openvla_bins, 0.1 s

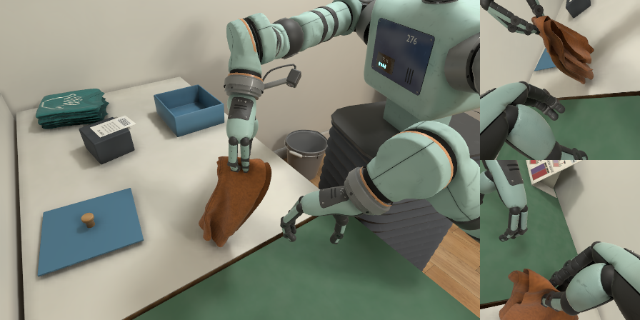R 5 8 505, 1 80 60, -26 58 -77, 4, tips 13 27 105, 18 43 106, 3 43 106. L 119 120 474, 1 79 61, 98 12 -16, 53, tips 12 -6 105, 18 -72 105, 3 -72 105. Base. Camera 1335, 0 -80 -60

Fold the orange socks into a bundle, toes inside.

130 130 135 128 128 128 0 128 128 128 128 128 128 128 128 128 128 128 128 128 128 128 167 128 128 128 128 128 128 128 128 128 128 128 128
